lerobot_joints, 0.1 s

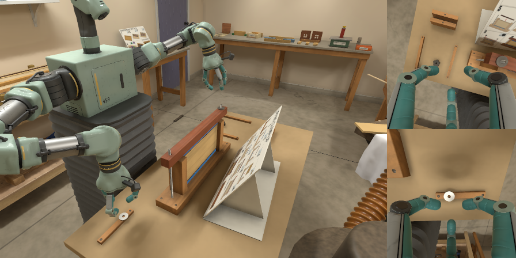R joints 95 61 -110 131 -127 92 -15, 370 -279 70, 2 -1 -100, -52 -86 0, 44, tips 0 -30 133, 26 15 133, -26 15 133. L joints 132 71 -111 130 -123 113 -26, 400 364 269, 29 11 -95, 69 -71 13, 57, tips 0 36 147, 32 -18 147, -31 -18 147. Torso joints 382. Base. Camera 837 -619 651, -44 75 -50, 86 50 0
{"right_j1.pos": 95.4, "right_j2.pos": 60.7, "right_j3.pos": -109.9, "right_j4.pos": 130.8, "right_j5.pos": -126.7, "right_j6.pos": 91.8, "right_j7.pos": -15.3, "right_grip.pos": 31, "right_thumb_x.pos": 0.0, "right_thumb_y.pos": -30.2, "right_thumb_z.pos": 132.6, "right_index_x.pos": 26.0, "right_index_y.pos": 15.2, "right_index_z.pos": 133.0, "right_middle_x.pos": -25.8, "right_middle_y.pos": 14.7, "right_middle_z.pos": 133.0, "left_j1.pos": 131.7, "left_j2.pos": 71.4, "left_j3.pos": -111.2, "left_j4.pos": 129.8, "left_j5.pos": -123.0, "left_j6.pos": 112.5, "left_j7.pos": -25.5, "left_grip.pos": 40, "left_thumb_x.pos": 0.0, "left_thumb_y.pos": 36.3, "left_thumb_z.pos": 146.8, "left_index_x.pos": 31.6, "left_index_y.pos": -18.0, "left_index_z.pos": 146.6, "left_middle_x.pos": -31.3, "left_middle_y.pos": -18.4, "left_middle_z.pos": 147.0, "t1.pos": 382.4, "forward.pos": 0.0, "left.pos": 0.0, "turn_left.pos": 0.0}

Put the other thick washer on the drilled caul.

{"right_j1.pos": 92.6, "right_j2.pos": 59.8, "right_j3.pos": -110.4, "right_j4.pos": 129.5, "right_j5.pos": -127.9, "right_j6.pos": 89.8, "right_j7.pos": -14.8, "right_grip.pos": 31, "right_thumb_x.pos": 0.0, "right_thumb_y.pos": -30.3, "right_thumb_z.pos": 132.6, "right_index_x.pos": 26.2, "right_index_y.pos": 15.2, "right_index_z.pos": 132.9, "right_middle_x.pos": -26.0, "right_middle_y.pos": 14.7, "right_middle_z.pos": 132.9, "left_j1.pos": 131.7, "left_j2.pos": 71.5, "left_j3.pos": -111.2, "left_j4.pos": 129.9, "left_j5.pos": -123.0, "left_j6.pos": 112.6, "left_j7.pos": -25.5, "left_grip.pos": 40, "left_thumb_x.pos": 0.0, "left_thumb_y.pos": 35.9, "left_thumb_z.pos": 147.0, "left_index_x.pos": 31.7, "left_index_y.pos": -18.5, "left_index_z.pos": 147.2, "left_middle_x.pos": -31.8, "left_middle_y.pos": -18.5, "left_middle_z.pos": 147.0, "t1.pos": 382.5, "forward.pos": 0.0, "left.pos": -0.2, "turn_left.pos": 0.0}
